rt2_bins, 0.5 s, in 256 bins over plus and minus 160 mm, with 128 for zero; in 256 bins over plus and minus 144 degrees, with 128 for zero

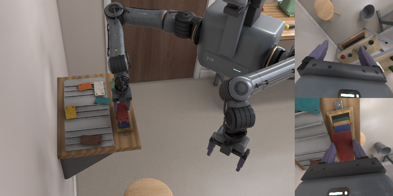R 354 -382 78, 0 0 -100, -70 72 0, 53. L 584 219 413, 0 0 -100, 0 100 0, 94. Base. Camera 1282 328 1331, -60 -37 -71, -56 83 5

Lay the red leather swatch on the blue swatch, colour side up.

0 126 129 125 128 128 128 121 128 128 128 128 128 128 0 128 128 128
